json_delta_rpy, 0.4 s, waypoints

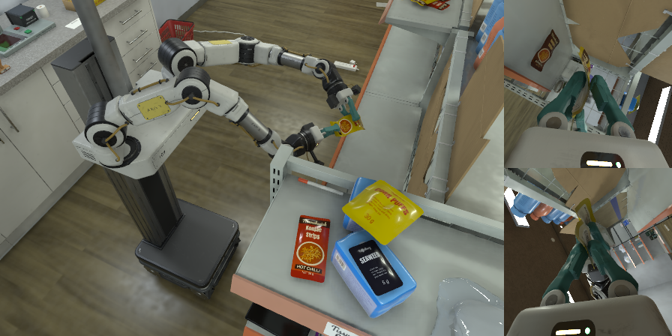R 622 176 198, 62 78 0, -29 23 -93, 1. L 665 241 206, 73 -57 -37, 29 -23 93, 6. Camera 743 -625 961, -30 56 -77, 90 43 -4

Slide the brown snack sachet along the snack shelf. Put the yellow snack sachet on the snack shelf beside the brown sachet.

{"right": {"position": {"x": -1.6, "y": -5.4, "z": 4.2}, "rotation": {"roll": -0.3, "pitch": 0.0, "yaw": 0.4}, "grip": 0.00}, "left": {"position": {"x": 0.7, "y": 0.0, "z": 0.1}, "rotation": {"roll": 0.0, "pitch": 0.1, "yaw": 0.0}, "grip": 0.22}}
